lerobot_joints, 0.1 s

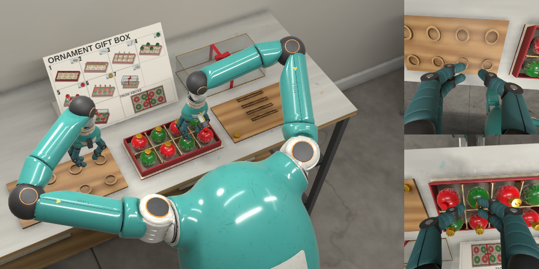R joints 140 58 -93 118 111 -75 -5, 412 -54 91, 1 4 -100, 0 100 4, 21, tips 0 -21 145, 12 18 145, -12 18 145. L joints 118 95 -70 120 -72 97 -36, 430 301 132, 1 4 -100, 0 -100 -4, 23, tips 0 21 145, 12 -19 146, -12 -19 147. Torso joints 360. Base. Camera -585 524 1543, 53 -33 -79, -47 -88 5
{"right_j1.pos": 139.8, "right_j2.pos": 57.8, "right_j3.pos": -93.4, "right_j4.pos": 118.2, "right_j5.pos": 111.1, "right_j6.pos": -74.6, "right_j7.pos": -4.7, "right_grip.pos": 17, "right_thumb_x.pos": 0.0, "right_thumb_y.pos": -20.7, "right_thumb_z.pos": 145.1, "right_index_x.pos": 11.5, "right_index_y.pos": 17.8, "right_index_z.pos": 145.2, "right_middle_x.pos": -11.5, "right_middle_y.pos": 17.8, "right_middle_z.pos": 145.3, "left_j1.pos": 118.0, "left_j2.pos": 94.9, "left_j3.pos": -70.1, "left_j4.pos": 119.7, "left_j5.pos": -71.7, "left_j6.pos": 96.9, "left_j7.pos": -36.5, "left_grip.pos": 18, "left_thumb_x.pos": 0.0, "left_thumb_y.pos": 20.6, "left_thumb_z.pos": 145.4, "left_index_x.pos": 11.5, "left_index_y.pos": -19.1, "left_index_z.pos": 146.4, "left_middle_x.pos": -11.5, "left_middle_y.pos": -19.0, "left_middle_z.pos": 146.5, "t1.pos": 360.1, "forward.pos": 0.0, "left.pos": 0.0, "turn_left.pos": 0.0}

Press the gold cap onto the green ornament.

{"right_j1.pos": 140.3, "right_j2.pos": 57.5, "right_j3.pos": -93.0, "right_j4.pos": 117.7, "right_j5.pos": 111.9, "right_j6.pos": -75.6, "right_j7.pos": -4.8, "right_grip.pos": 19, "right_thumb_x.pos": 0.0, "right_thumb_y.pos": -19.9, "right_thumb_z.pos": 145.1, "right_index_x.pos": 11.5, "right_index_y.pos": 20.8, "right_index_z.pos": 147.0, "right_middle_x.pos": -11.5, "right_middle_y.pos": 20.8, "right_middle_z.pos": 147.1, "left_j1.pos": 118.1, "left_j2.pos": 94.9, "left_j3.pos": -70.1, "left_j4.pos": 119.7, "left_j5.pos": -71.7, "left_j6.pos": 96.9, "left_j7.pos": -36.5, "left_grip.pos": 18, "left_thumb_x.pos": 0.0, "left_thumb_y.pos": 20.7, "left_thumb_z.pos": 145.4, "left_index_x.pos": 11.5, "left_index_y.pos": -18.9, "left_index_z.pos": 146.4, "left_middle_x.pos": -11.5, "left_middle_y.pos": -19.4, "left_middle_z.pos": 146.5, "t1.pos": 359.8, "forward.pos": -0.1, "left.pos": 0.1, "turn_left.pos": 0.0}
